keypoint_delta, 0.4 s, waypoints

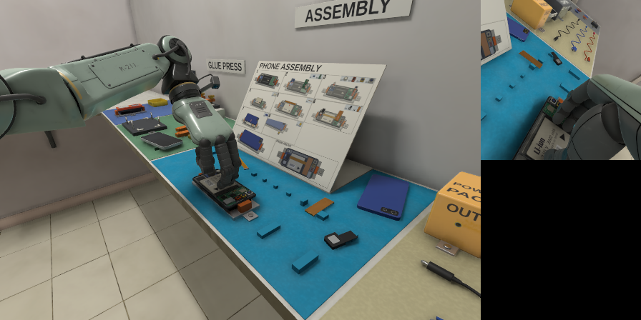R -59 249 463, 0 100 0, 59 0 -81, 39, tips 20 27 149, 30 86 150, 8 85 150, -13 48 80. Camera 301, -2 43 90, 100 4 0

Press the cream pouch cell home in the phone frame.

R499507500498500504504500497t500500500i500501500m500500500r500500500
